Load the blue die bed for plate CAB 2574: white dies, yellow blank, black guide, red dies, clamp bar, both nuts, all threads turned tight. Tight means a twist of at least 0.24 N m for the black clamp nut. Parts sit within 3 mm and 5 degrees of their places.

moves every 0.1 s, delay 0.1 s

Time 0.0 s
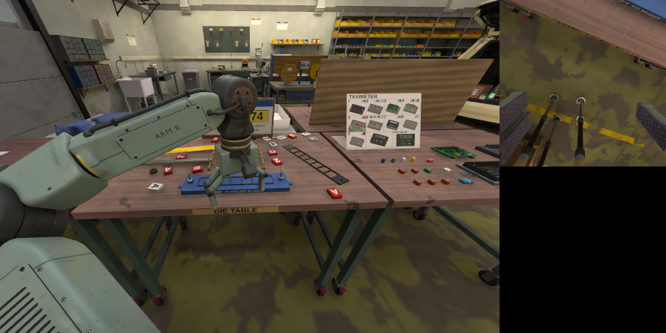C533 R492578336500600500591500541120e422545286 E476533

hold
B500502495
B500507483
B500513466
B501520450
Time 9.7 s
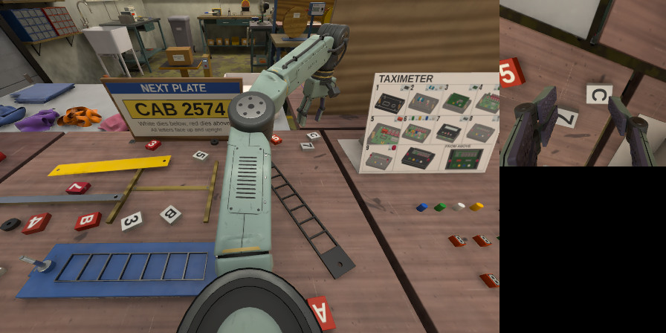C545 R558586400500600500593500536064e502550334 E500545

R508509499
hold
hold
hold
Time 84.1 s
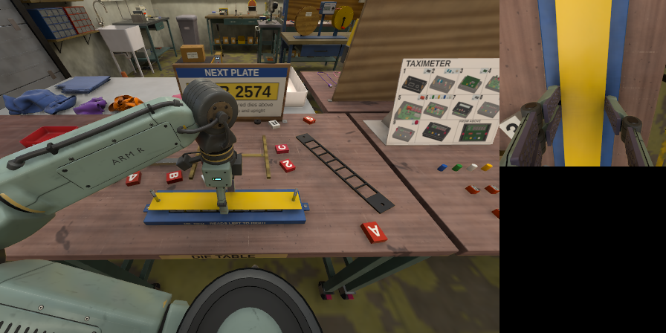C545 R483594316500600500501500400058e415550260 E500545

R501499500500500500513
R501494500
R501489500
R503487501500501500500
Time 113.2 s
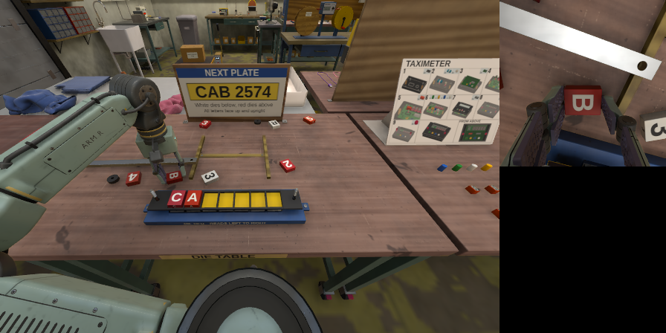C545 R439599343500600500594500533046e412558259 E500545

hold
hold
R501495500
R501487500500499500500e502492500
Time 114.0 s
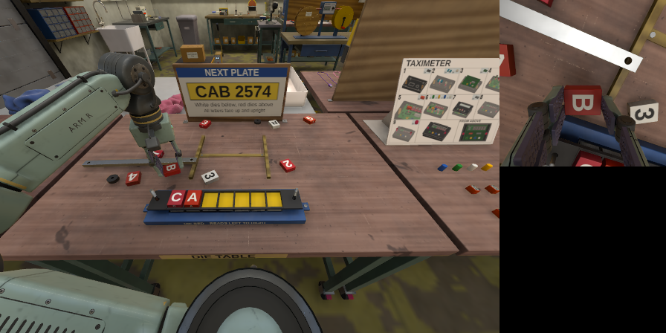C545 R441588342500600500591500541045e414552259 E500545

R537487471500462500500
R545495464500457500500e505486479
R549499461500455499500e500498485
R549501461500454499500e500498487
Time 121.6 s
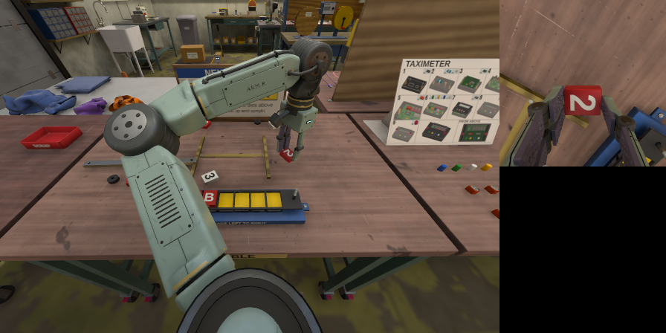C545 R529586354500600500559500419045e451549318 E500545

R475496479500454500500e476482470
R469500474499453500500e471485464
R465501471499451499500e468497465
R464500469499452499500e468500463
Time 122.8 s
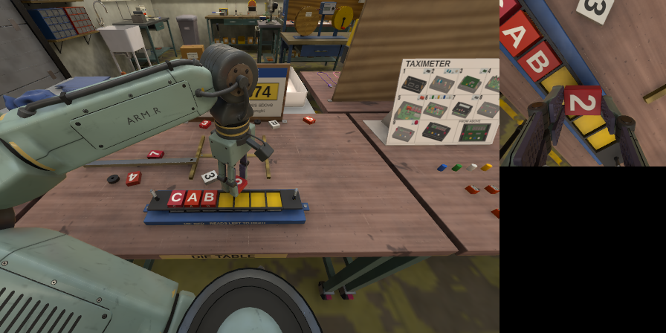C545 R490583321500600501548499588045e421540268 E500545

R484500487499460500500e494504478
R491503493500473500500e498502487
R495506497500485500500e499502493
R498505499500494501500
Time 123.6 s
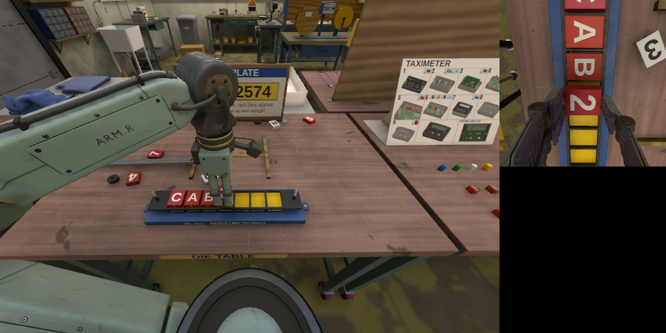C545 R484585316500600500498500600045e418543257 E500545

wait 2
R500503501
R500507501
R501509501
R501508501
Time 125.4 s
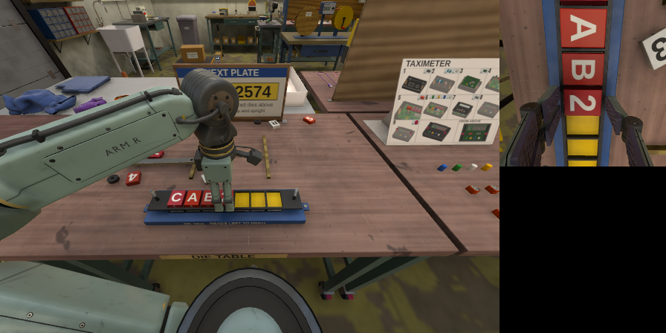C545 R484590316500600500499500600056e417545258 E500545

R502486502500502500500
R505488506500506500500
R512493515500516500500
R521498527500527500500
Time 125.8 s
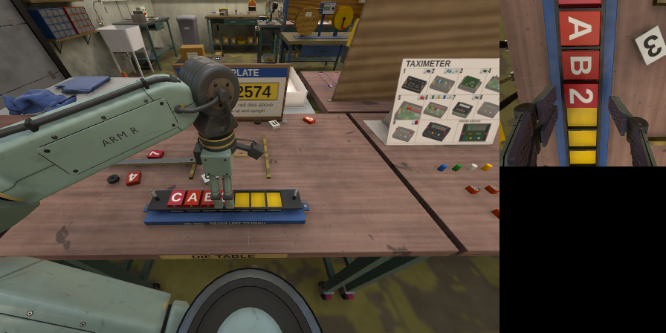C545 R485586317500600500502500600064e418543260 E500545

R531500539500536500500
R539500548500542500500
R544500553500545500500e532506573
R546500555501545500500e538508569
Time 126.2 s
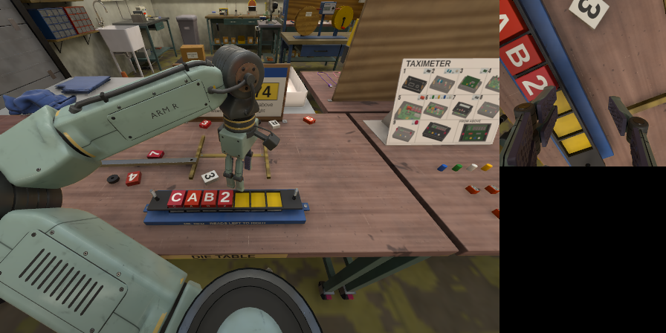C545 R496585332500600499547501588064e423546283 E500545

R546500555501545500500e542510563
R546500556501546499500e546512557
R545500556501545499500e549510550
R545500556502545500500
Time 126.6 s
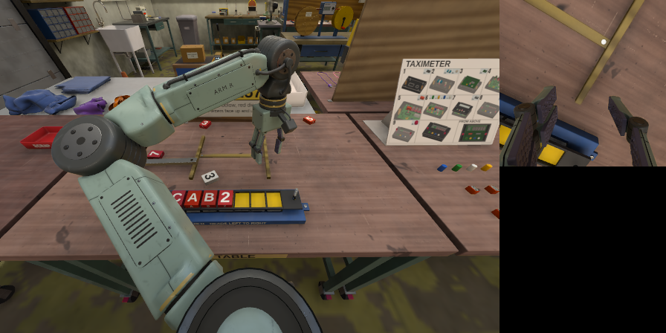C545 R515585354500600499591501542064e441549310 E500545

R546501556502546500500e556506539
R547501556501547500500e560495530
R545500556501546499500e562496525
R545498556502546499500e568501523
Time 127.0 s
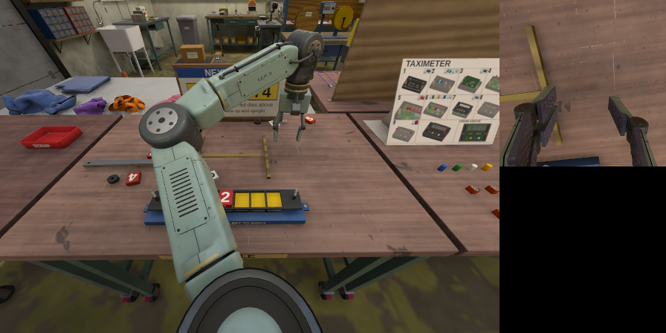C545 R533586377500600498598500479064e464551327 E500545

R541503552502543499500e567507519
R534509543502539500500e560507512
R524514531502530500500e543508507
R514515519502519500500
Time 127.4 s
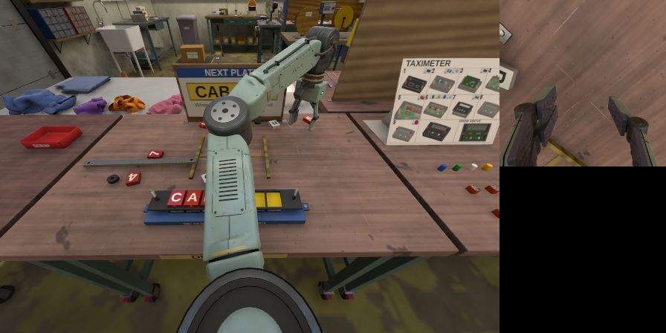C545 R550587397500600498569499427064e491552334 E500545

R505512510501509500500
hold
R500501501
hold
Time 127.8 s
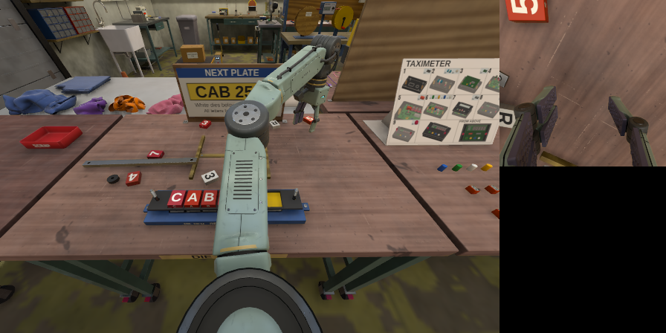C545 R554591402500600499554499416064e499555336 E500545

hold
B504498500
B514493500
B529486500
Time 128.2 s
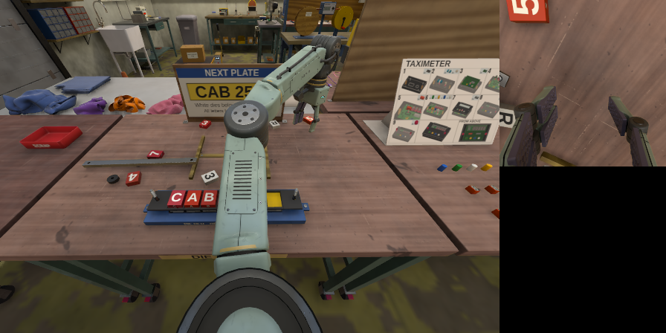C545 R554591402500600500554500416064e498555336 E500545

R501503502500500500500 B542479500
B551475500
B552475500
B547477500
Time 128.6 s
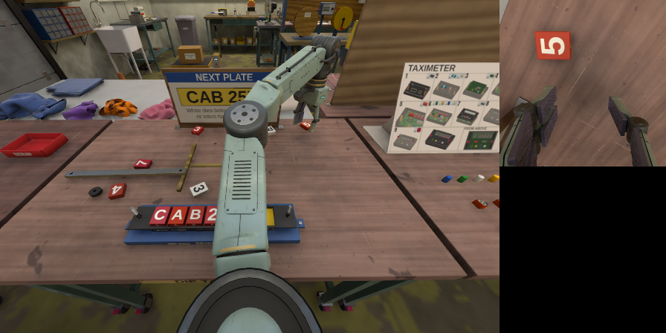C545 R554591402500600500554500416064e498555336 E500545

B537482500
B521490500
hold
hold
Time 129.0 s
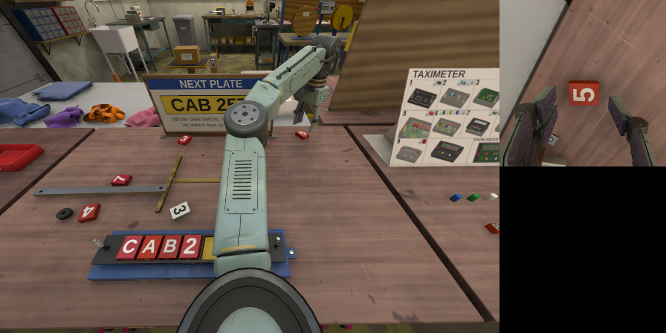C545 R554592402500600499554500416064e498555335 E500545

hold
R500500500
hold
hold
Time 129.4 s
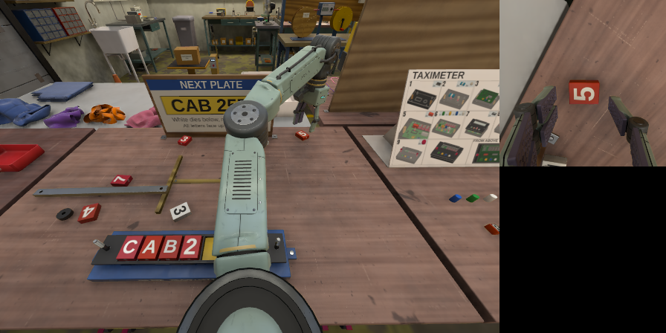C545 R554591402500600500554500416064e498555336 E500545

hold
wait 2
R500506499
R500512498
R499516498
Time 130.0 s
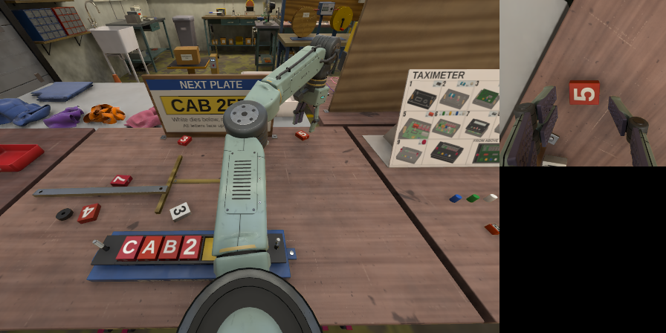C545 R554592402500600500554500416064e497555336 E500545

R500515498
R500512499
R500509500500500500471
R499506500
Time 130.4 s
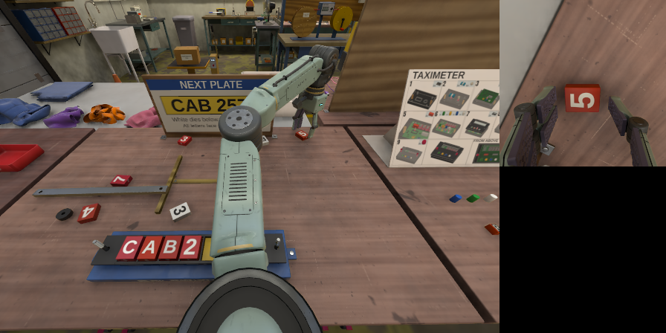C545 R554598401500600500554500416064e495559336 E500545

R500503500
hold
hold
hold
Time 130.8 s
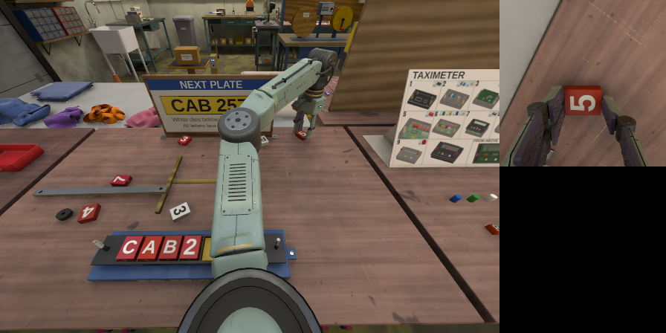C545 R554600401500600500555500416046e494560337 E500545

hold
hold
R500500499
hold
hold
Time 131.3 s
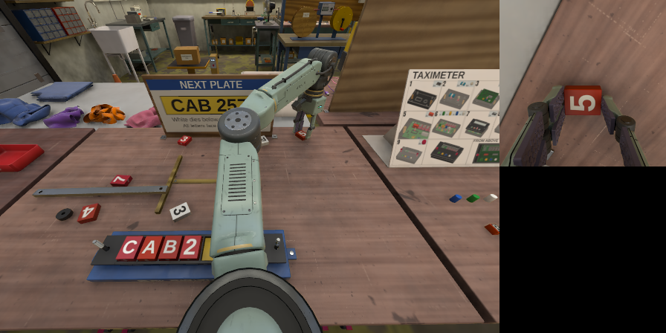C545 R554599401500600500555500416045e494559337 E500545

hold
R500495500
R499488500
R498473497
R496462493500501500500e502479494
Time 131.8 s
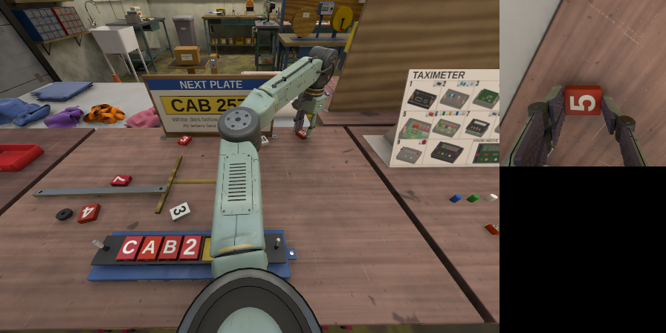C545 R553597401500600500554500416045e494559336 E500545

R490462483500502500500e487478493
R483472473500503500500e469485492
R474485460500505500500e450493491
R469495451499507500500e442499487
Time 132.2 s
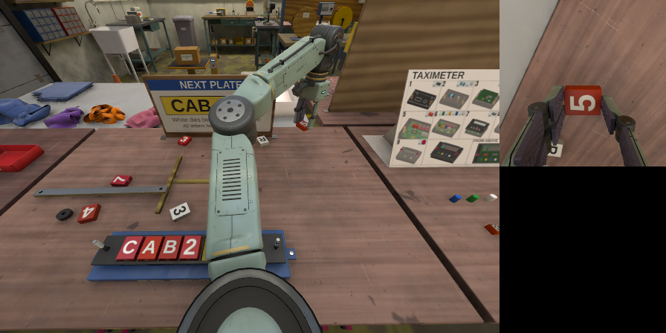C545 R550584395500600501552501415045e489551334 E500545

R465499445499509500500e438497481
R463501442498511500500e440491474
R463500441498514501500e444493471
R464501440498515500500e449499471
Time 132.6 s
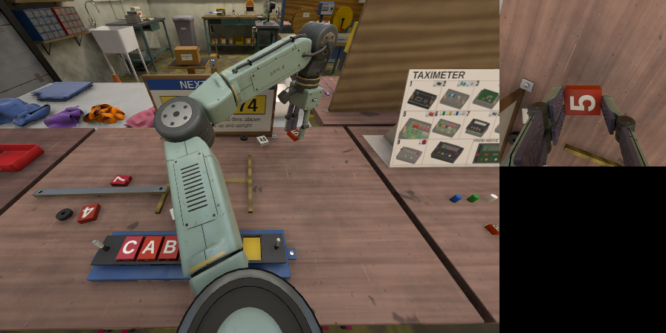C545 R537582374500600502542501409045e464549326 E500545

R465501442498515500500e453506472
R464500443498515500500e454496463
R463500442498515501500e456495459
R464500442499513501500e460502460
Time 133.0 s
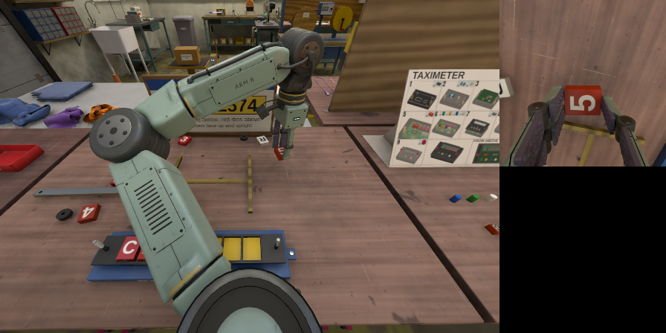C545 R522582350500600501522501402045e444549313 E500545

R465501442499511500500e461500453
R466501445498509500500e465498450
R472500454498507500500e472503458
R478501464499505500500e479510470
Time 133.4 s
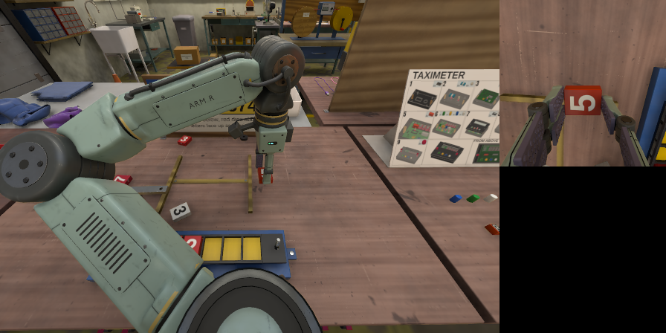C545 R508582327500600501506501400045e428548294 E500545

R486503477e487505479
R493505487e493499485
Re498497492
R499502499
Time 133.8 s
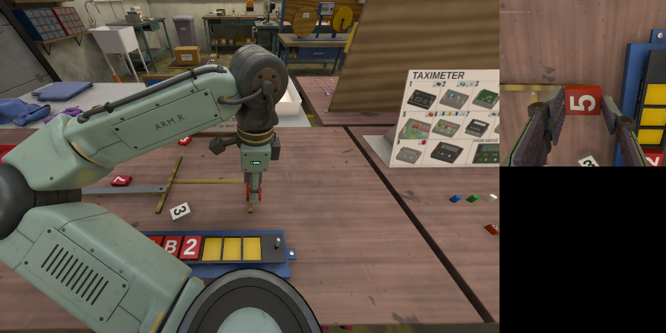C545 R501583316500600501502501400045e422550284 E500545

hold
hold
B499501500
B493505500
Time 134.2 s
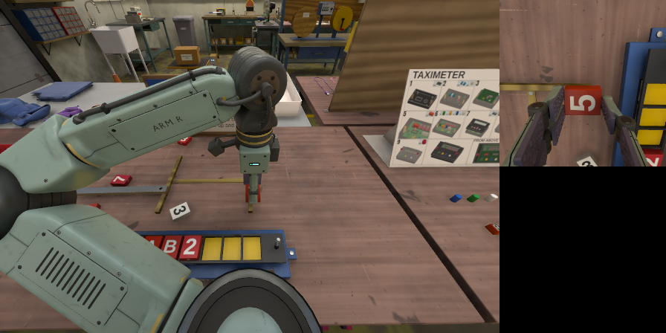C545 R501584316500600500502500400045e422549283 E500545

B481513500
B468523500
B459531500
B453535500
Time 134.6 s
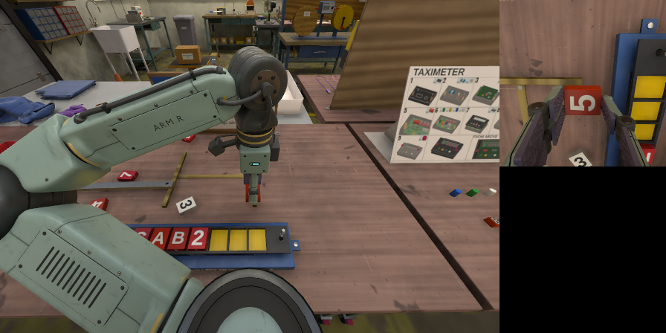C545 R501584316500600500502500400045e421549283 E500545

B453534500
B457531500
B467524500
B479516500
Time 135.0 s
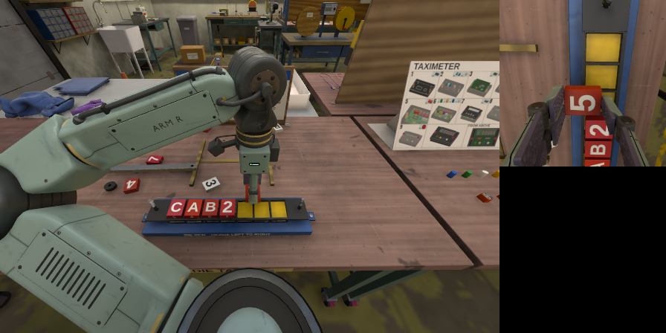C545 R501583316500600501502501400045e422549283 E500545

hold
hold
hold
hold
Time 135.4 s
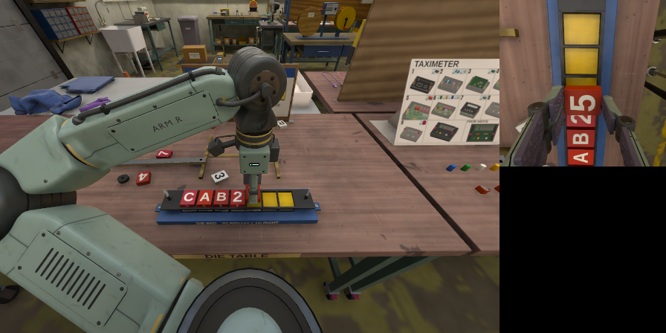C545 R501584316500600500502500400045e422549283 E500545

hold
hold
hold
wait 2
R501504500
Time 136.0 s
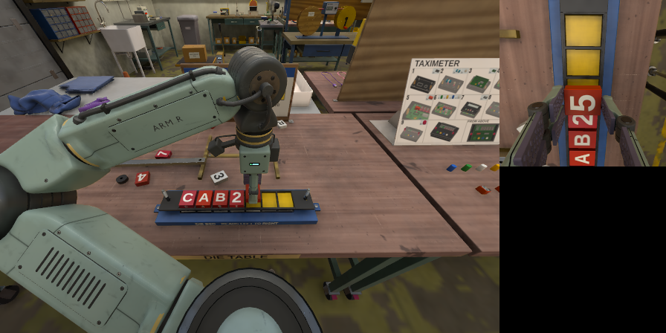C545 R501584316500600500502500400045e422549283 E500545

R501508500
R501511500
R501511500
R501509500
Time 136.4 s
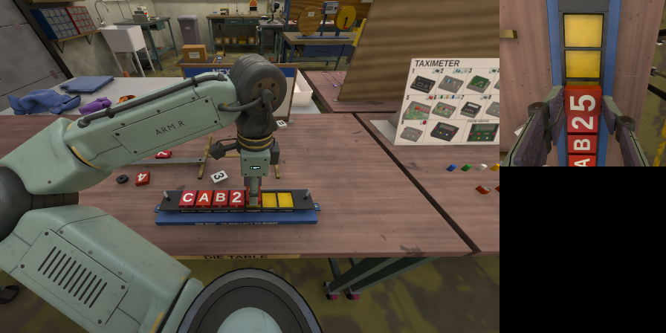C545 R501586316500600500502500400045e421550283 E500545

R500506500
R500505500
R500504500
hold
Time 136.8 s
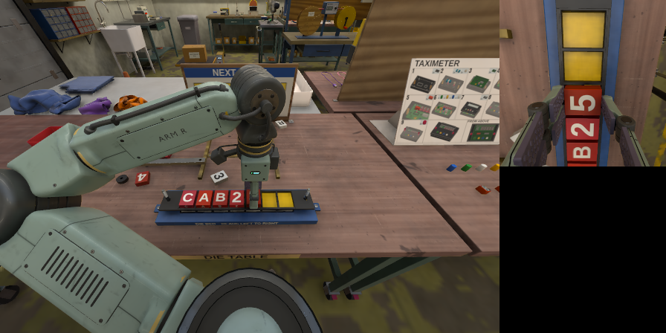C545 R502589316500600500502500400045e421552283 E500545

hold
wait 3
R500500501
hold
hold
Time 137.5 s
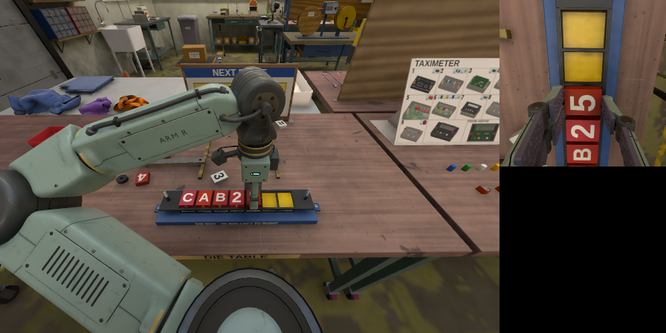C545 R502590316500600500502500400045e421552284 E500545

hold
R500500500500500500511
hold
hold
hold
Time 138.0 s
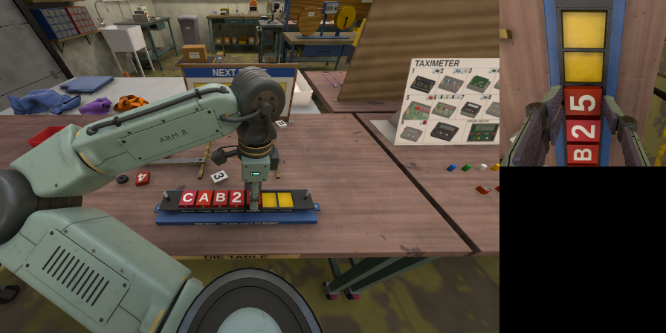C545 R502590316500600500502500400052e421552284 E500545

R500497500500500500508
R500490500
R498487501500499500500
R494489504500498500500
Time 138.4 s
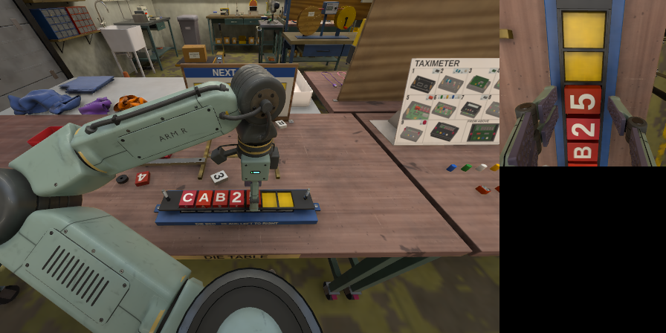C545 R502588316500600500502500400064e421552284 E500545

R484493511500493500500e496497488
R471497519500486500500e493492474
R457499528500479500500e492487464
R447500535500473500500e493491467
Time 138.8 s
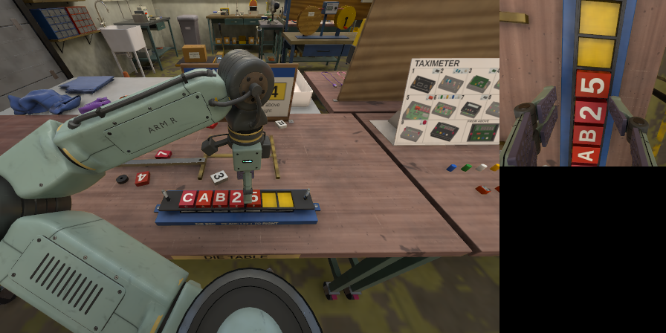C545 R496585320500600500512500401064e420550279 E500545

R442500538500469500500e495496476
R439500540501466501500e497498484
R439500540501466501500e499497491
R439500541501466501500e501496498
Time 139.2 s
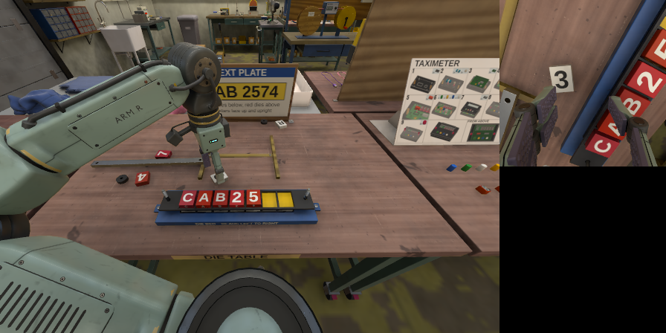C545 R473585335500600499551499414064e417547268 E500545

R440500540501466501500e503495504
R440500540501466501500e504496509
R441500540501467501500e506497516
R440500541501468501500e507498522
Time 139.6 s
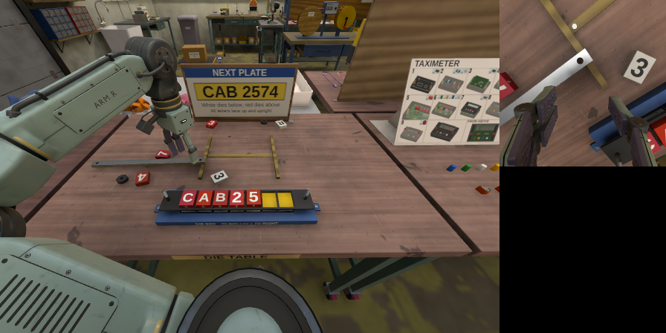C545 R448585351501600499585499447064e418546269 E500545

R447503536501472501500e507500524
R456509530501477501500e506503522
R467514523501483502500
R481516514501491502500
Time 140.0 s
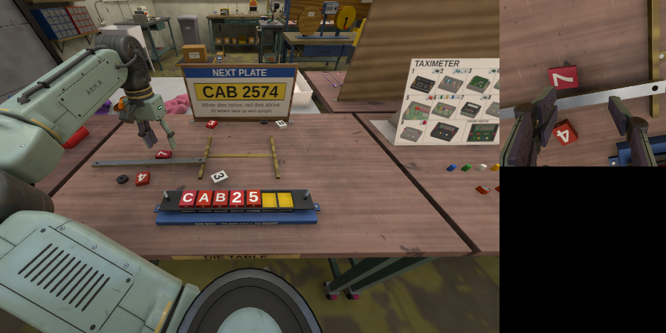C545 R426586365501600499599499484064e421546278 E500545

R492512507501496501500
R499506503
hold
hold
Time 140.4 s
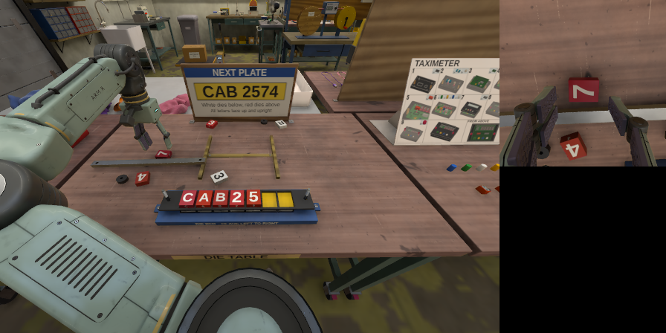C545 R421591369500600500600500493064e421549281 E500545

hold
R500506500
R501512500
R501516500
